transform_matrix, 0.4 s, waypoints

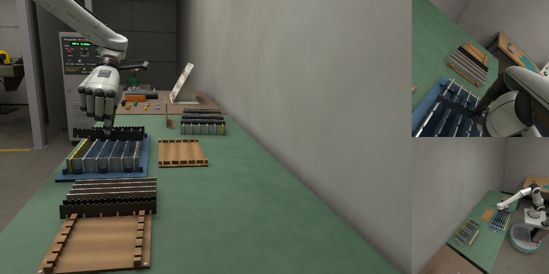R 509 81 114, -9 -6 -99, -26 -96 8, 0, tips 21 55 176, 23 75 178, 9 64 89, -14 60 80, -31 59 72. Base. Camera 482 -863 344, 33 91 -26, 94 -34 2
matrix: 0.962 -0.256 -0.095 0.509 -0.262 -0.963 -0.060 0.081 -0.076 0.082 -0.994 0.114; gripper: 0.000; thumb: 0.021 0.055 0.176; index: 0.023 0.075 0.178; middle: 0.009 0.064 0.089; ring: -0.014 0.060 0.080; little: -0.031 0.059 0.072
base: 0.000 0.000 0.000

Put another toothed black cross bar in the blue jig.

matrix: 0.958 -0.263 -0.111 0.512 -0.270 -0.962 -0.051 0.126 -0.094 0.079 -0.992 0.104; thumb: 0.023 0.068 0.171; index: 0.025 0.062 0.173; ring: -0.014 0.061 0.079; little: -0.030 0.058 0.073
